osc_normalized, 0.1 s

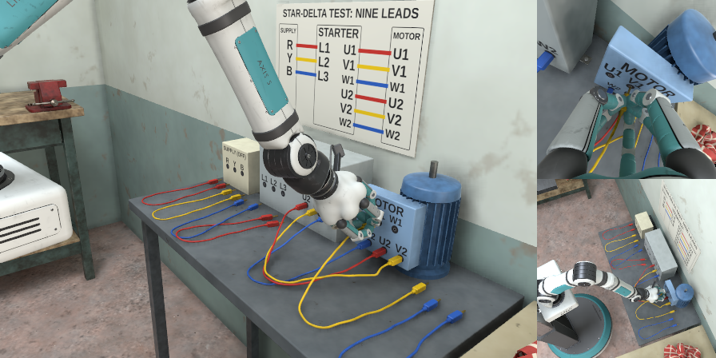R 652 -286 112, 72 -19 -66, -45 -86 -24, 5, tips 0 -10 142, 8 -3 141, 5 7 141, -3 13 143, -11 -9 143. Base. Camera -56 -674 493, 69 63 -35, 68 -74 0

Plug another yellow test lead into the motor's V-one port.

[0.007, -0.001, 0.004, 0.000, 0.000, 0.000, 1.00, 0.000, 0.000, 0.000, 0.000, 0.000, 0.000, 0.000, 0.000, 0.000, 0.000, 0.000, 0.000, 0.000, 0.000, 0.000, 0.000, 0.000, 0.000]
